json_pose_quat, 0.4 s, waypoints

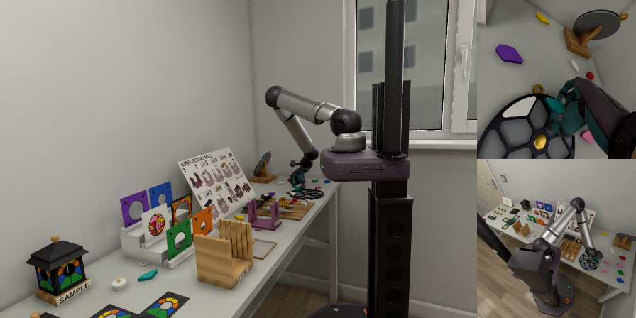R 243 -399 13, -7 1 -100, 62 -78 -5, 14, tips 18 27 107, 18 66 108, 6 45 63, -10 42 56, -22 42 51. Base. Camera 258 1208 485, 18 -97 -18, -98 -17 -6
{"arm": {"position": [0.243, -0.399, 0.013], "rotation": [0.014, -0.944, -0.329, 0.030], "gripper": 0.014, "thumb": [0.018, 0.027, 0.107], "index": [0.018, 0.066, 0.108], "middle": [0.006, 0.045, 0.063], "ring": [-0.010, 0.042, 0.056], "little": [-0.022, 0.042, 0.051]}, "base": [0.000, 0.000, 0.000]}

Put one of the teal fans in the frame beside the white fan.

{"arm": {"position": [0.248, -0.396, 0.010], "rotation": [0.022, -0.944, -0.331, -0.009], "gripper": 0.000, "thumb": [0.018, 0.032, 0.104], "index": [0.019, 0.059, 0.106], "little": [-0.022, 0.041, 0.051]}}
